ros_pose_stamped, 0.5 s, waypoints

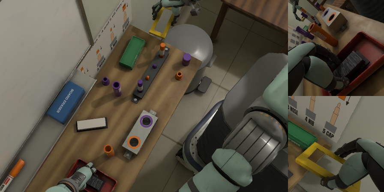R 525 -20 60, -11 36 -93, 94 34 2, 54, tips 12 10 104, 17 77 107, 3 76 105. L 344 553 28, 1 -1 -100, -21 98 -1, 32, tips 13 -17 104, 18 -61 105, 3 -63 105. Base. Camera 136 516 1234, 21 -23 -95, -74 -67 0
right_pose: {position: {x: 0.5253, y: -0.0197, z: 0.0599}, orientation: {x: -0.561, y: -0.805, z: -0.118, w: 0.153}}
right_gripper: {position: 0.0536}
right_thumb: {thumb_x: 0.0124, thumb_y: 0.0100, thumb_z: 0.1044}
right_index: {index_x: 0.0172, index_y: 0.0766, index_z: 0.1065}
right_middle: {middle_x: 0.0033, middle_y: 0.0760, middle_z: 0.1052}
left_pose: {position: {x: 0.3439, y: 0.5529, z: 0.0281}, orientation: {x: -0.106, y: 0.994, z: -0.003, w: 0.007}}
left_gripper: {position: 0.0320}
left_thumb: {thumb_x: 0.0130, thumb_y: -0.0174, thumb_z: 0.1044}
left_index: {index_x: 0.0183, index_y: -0.0613, index_z: 0.1053}
left_middle: {middle_x: 0.0031, middle_y: -0.0628, middle_z: 0.1051}
base: {forward: 0.0000, left: 0.0000, turn_left: 0.000}

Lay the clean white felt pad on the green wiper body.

right_pose: {position: {x: 0.5251, y: -0.0200, z: 0.0603}, orientation: {x: -0.561, y: -0.805, z: -0.118, w: 0.153}}
right_gripper: {position: 0.0386}
right_thumb: {thumb_x: 0.0131, thumb_y: 0.0291, thumb_z: 0.1014}
right_index: {index_x: 0.0169, index_y: 0.0685, index_z: 0.1071}
right_middle: {middle_x: 0.0041, middle_y: 0.0648, middle_z: 0.1044}
left_pose: {position: {x: 0.3634, y: 0.5177, z: 0.0777}, orientation: {x: -0.201, y: 0.979, z: -0.007, w: 0.010}}
left_gripper: {position: 0.0429}
left_thumb: {thumb_x: 0.0130, thumb_y: -0.0114, thumb_z: 0.1044}
left_index: {index_x: 0.0183, index_y: -0.0671, index_z: 0.1053}
left_middle: {middle_x: 0.0036, middle_y: -0.0670, middle_z: 0.1050}
base: {forward: 0.0000, left: 0.0001, turn_left: 0.000}
